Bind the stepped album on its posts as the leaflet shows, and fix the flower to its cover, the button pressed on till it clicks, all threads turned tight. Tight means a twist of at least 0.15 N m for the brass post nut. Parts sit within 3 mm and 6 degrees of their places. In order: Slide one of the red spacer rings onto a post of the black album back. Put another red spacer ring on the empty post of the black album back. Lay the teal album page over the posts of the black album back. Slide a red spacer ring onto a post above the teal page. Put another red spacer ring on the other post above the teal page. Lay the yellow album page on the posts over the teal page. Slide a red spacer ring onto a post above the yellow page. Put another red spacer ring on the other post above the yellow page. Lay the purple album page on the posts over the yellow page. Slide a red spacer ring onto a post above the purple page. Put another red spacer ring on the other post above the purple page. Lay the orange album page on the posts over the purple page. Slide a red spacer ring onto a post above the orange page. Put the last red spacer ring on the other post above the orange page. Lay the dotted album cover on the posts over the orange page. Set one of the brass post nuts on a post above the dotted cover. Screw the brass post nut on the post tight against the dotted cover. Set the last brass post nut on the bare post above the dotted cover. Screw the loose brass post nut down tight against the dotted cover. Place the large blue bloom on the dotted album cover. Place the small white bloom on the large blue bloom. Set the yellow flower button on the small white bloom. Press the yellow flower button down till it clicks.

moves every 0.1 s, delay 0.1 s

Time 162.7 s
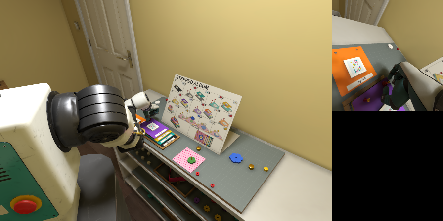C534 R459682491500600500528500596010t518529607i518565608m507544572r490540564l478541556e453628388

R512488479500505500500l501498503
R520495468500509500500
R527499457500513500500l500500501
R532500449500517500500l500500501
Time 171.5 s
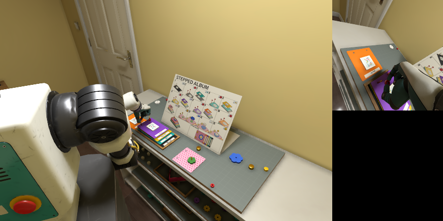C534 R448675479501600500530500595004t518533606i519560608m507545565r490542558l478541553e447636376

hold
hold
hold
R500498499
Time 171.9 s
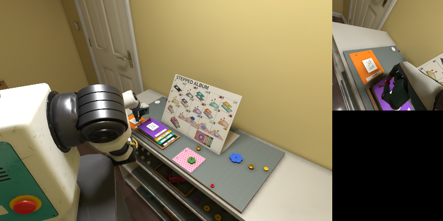C534 R447675481500600500528500596004t518533606i519560608m507545565r490542558l478541553e446634378

hold
R500497498
hold
R500498498
hold
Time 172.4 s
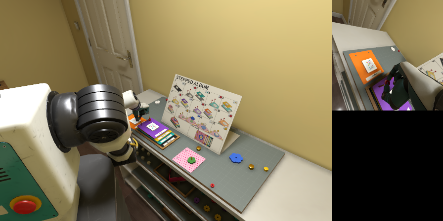C534 R447674481500600500528500596004t518533606i519560608m507545565r490542558l478541553e446635378

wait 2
R500500499
R500503499
R500504498
R500504498
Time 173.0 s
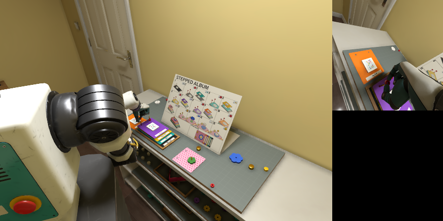C534 R447676481500600500528500596004t518533606i519560608m507545565r490542558l478541553e447635378

R500504499
R500504499
R500504499
R500504499
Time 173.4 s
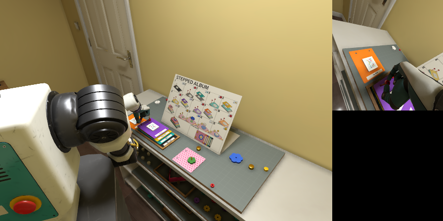C534 R447678481500600500528500596004t518533606i519560608m507545565r490542558l478541553e447635377

R499504499
R499503499
R499504499
R499505499
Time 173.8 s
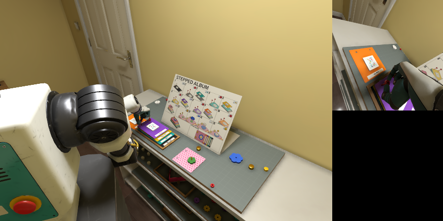C534 R447680481500600500528500596004t518533606i519560608m507545565r490542558l478541553e447635377

R500504499
R500503499
R500504499t500502500i500496498
R500504499
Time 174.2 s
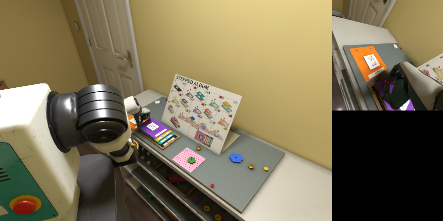C534 R447683481500600500528500596004t518533606i519559608m507545565r490542558l478541553e447635377

R500504499
R499504499
R499504499
R499504499
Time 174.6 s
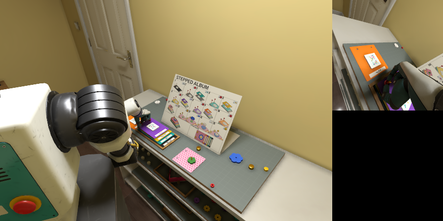C534 R447686481501600500528500596004t518533607i518559608m507545565r490542558l478541553e447635377

R499504499
R500503499
R499498499
hold
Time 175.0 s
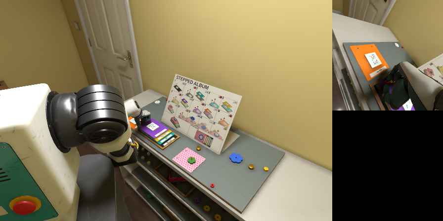C534 R447687481500600500528500596004t518533607i518559607m507545565r490542558l478541553e447635377

R499498499
hold
hold
hold
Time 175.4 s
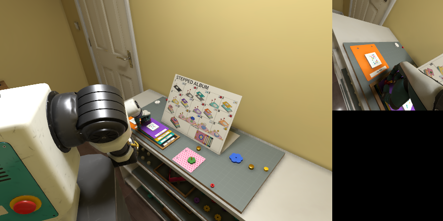C534 R447687481500600500528500596004t518533607i518559607m507545565r490542558l478541553e447635377

hold
Ri501498499
Rt500501500i500499500
R500497498t500499500i500501500
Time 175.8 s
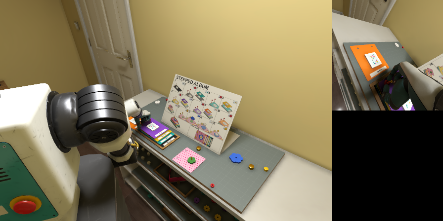C534 R447687481500600500528500596004t518533607i518559608m507545565r490542558l478541553e447635377

Rt500497501i499503500
R500498499t500495500i499504500
hold
Rt500499499i500503500m500499504r500500502l500499502
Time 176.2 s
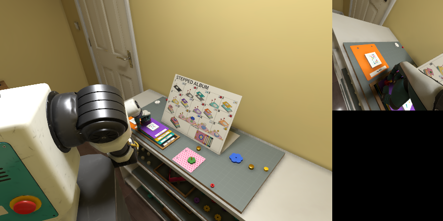C534 R447686481500600500528500596011t518528607i518563608m507545565r490542558l478541553e447635377

R499495499m500500506l500499504
R499489499t499501500i500501500m500499507r500497504
R497483499500501500500r500498504l501499504
R494479501500502500500m500500503
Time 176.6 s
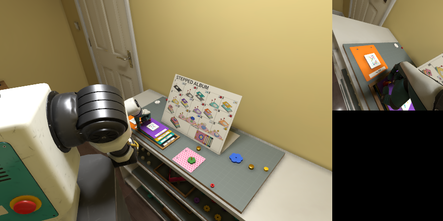C534 R447683481500600500528500596011t518528607i518565608m507543572r490539563l478539557e447635377

R486480504501503500500r500500502
R475486507500506500500r500500502l500500501
R468494509500507500500
R469501510500507500500r500501501
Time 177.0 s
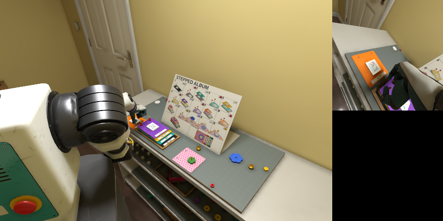C534 R440678483500600500534500594011t518529607i518565608m507544574r490539565l479539559e442633380

R477507507500505500500r500501501
R487509503500503500500
R494507500
R498502499501501500500
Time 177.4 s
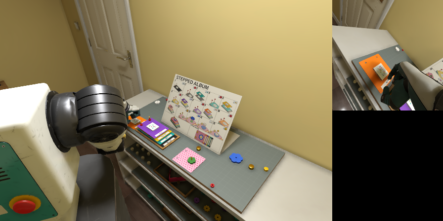C534 R432681486500600500540500592011t518529607i518565608m507544574r490540566l478539559e436627385

R499499499
hold
hold
hold
B504506495
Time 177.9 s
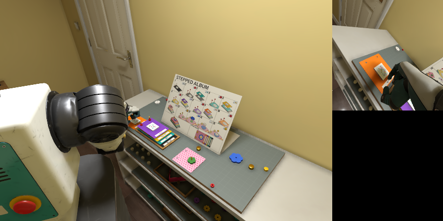C534 R432682487500600500541500591011t518529607i518565608m507544574r490540566l478539559e435627385

B510515486
B518526475
B524535467
B530543460
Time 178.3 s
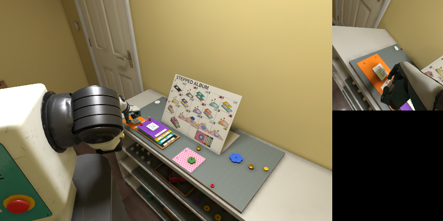C534 R433681488500600501546499589011t518529607i518565608m507544574r490540566l478539559e428627387

B535548455
B536550452
B536551452
B535549453
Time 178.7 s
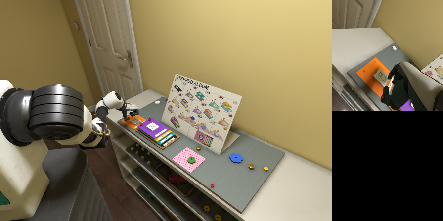C534 R430682494500600500556499583011t518529607i518565608m507544574r490540566l478539559e417627393

B533545456
B528539463
B522532470
B515522479
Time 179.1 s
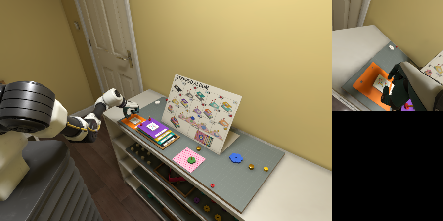C534 R431682500500600500566500575011t518529607i518565608m507544574r490540566l478539559e404627402

B508511489
hold
hold
hold
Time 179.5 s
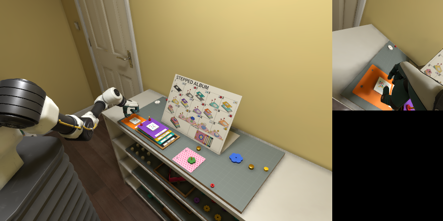C534 R431682502500600500569500572011t518529607i518565608m507544574r490540566l478539559e400627404

hold
hold
hold
hold
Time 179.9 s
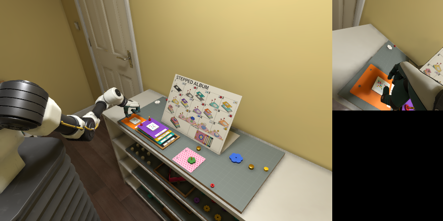C534 R432682502500600500569500572011t518529607i518565608m507544574r490540566l478539559e401627405

hold
hold
hold
R499500499t499493500i499507500
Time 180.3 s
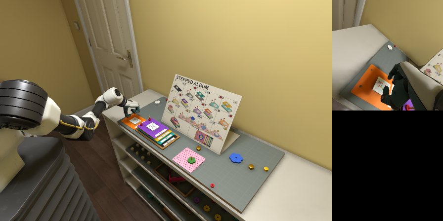C534 R432682502500600500569500572011t518529607i518565608m507544574r490540566l478539559e401627405

R499503500t498486504i498516504
R500507500t498486504i498515504
R501509500t498490503
R501511500500501500500t499496501
